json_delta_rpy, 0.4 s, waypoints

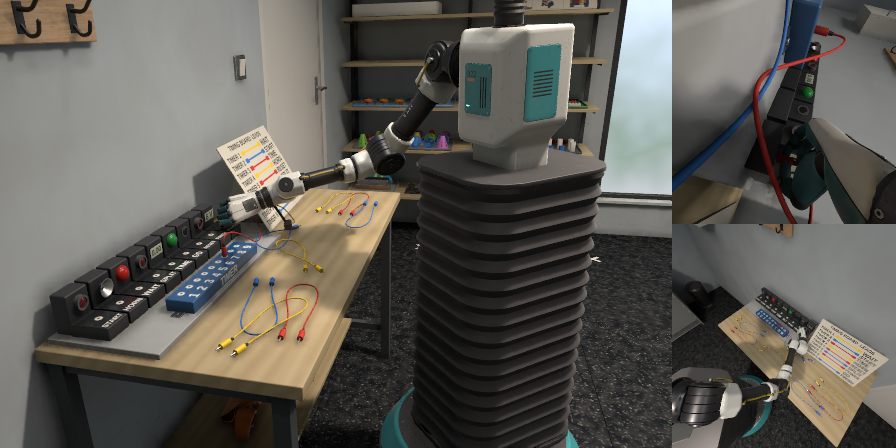R 547 -577 776, 60 -68 -41, 77 63 8, 0, tips 15 37 105, 18 58 108, 6 45 62, -10 43 56, -22 42 51. Base. Camera 878 947 1307, -40 -85 -34, -90 44 -3

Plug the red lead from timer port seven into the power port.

{"arm": {"position": {"x": -5.5, "y": 0.8, "z": -11.2}, "rotation": {"roll": 0.2, "pitch": 0.9, "yaw": 0.0}, "grip": 0.01, "thumb": {"thumb_x": 5.6, "thumb_y": 19.7, "thumb_z": -11.9}, "index": {"index_x": 5.1, "index_y": -21.2, "index_z": -15.2}, "middle": {"middle_x": 0.0, "middle_y": -0.6, "middle_z": 0.7}, "ring": {"ring_x": -0.1, "ring_y": 0.3, "ring_z": -0.2}, "little": {"little_x": 0.6, "little_y": -0.5, "little_z": -0.1}}, "base": {"forward": 0.2, "left": 0.1, "turn_left": 0.0}}
